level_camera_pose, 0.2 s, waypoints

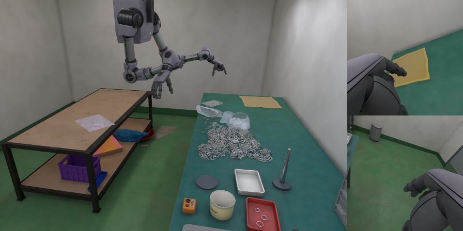R -46 397 1301, 14 99 -8, -65 2 -76, 96, tips 15 -12 123, 26 105 124, 5 106 125, -16 106 122, -40 102 103. L 395 426 1999, 13 99 -7, -96 10 -25, 72, tips 15 12 123, 26 -105 125, 5 -44 74, -11 -40 66, -27 -37 60. Base. Camera 723, 0 38 93, 100 -1 0
R488599575514599492435502424096t500500500i500500500m500500500r500500500l500500500 L599606750513599493404510475072t500500500i500500500m500500500r500500500l500500500 B500500500

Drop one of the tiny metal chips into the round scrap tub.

R488599574514599491435502424096 L598607749513599492404510475071i500501500 B497477461
